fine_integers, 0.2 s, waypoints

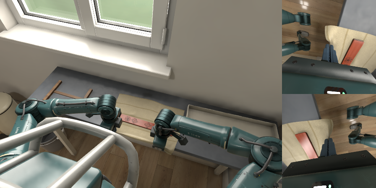R 399 -116 17, 1 0 -100, -100 3 -1, 2. L 400 102 16, 1 0 -100, 100 -4 1, 2. Base. Camera 68 -121 758, 61 17 -78, 29 -96 1
39881,-11608,1713,-21809,22495,-46,155,39999,10221,1646,22579,21727,147,169,0,0,0

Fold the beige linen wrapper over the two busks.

38484,-11608,2013,-21837,22516,-27,0,38505,10417,1946,22611,21769,103,0,3,5,0
